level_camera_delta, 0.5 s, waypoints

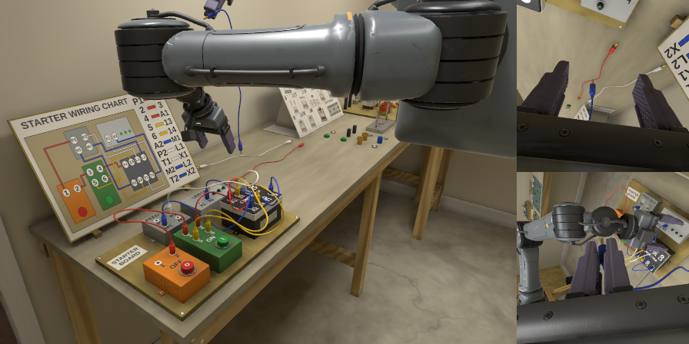R -114 30 969, -35 64 -69, -12 69 71, 10. L -108 353 904, 22 87 44, -90 0 44, 75. Base. Camera 1353, 0 43 90, 100 0 0

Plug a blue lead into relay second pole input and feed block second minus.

R500500500501500500490 L500500500501502500500 B500500500
